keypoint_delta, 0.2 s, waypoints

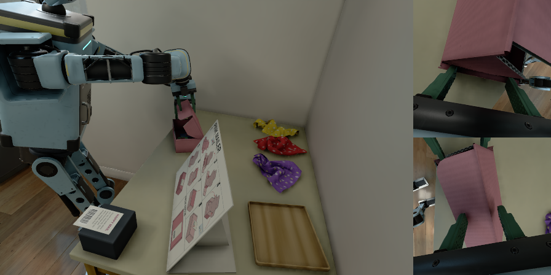R -64 460 1053, 19 98 4, 96 -20 18, 52. L -79 569 1166, 9 88 -46, -98 -1 -21, 84. Base. Camera 652, 3 51 86, 100 -7 0

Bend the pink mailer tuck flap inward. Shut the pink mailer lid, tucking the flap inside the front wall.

R482526496516500503506495501 L500509499493501502501504504 B500500500
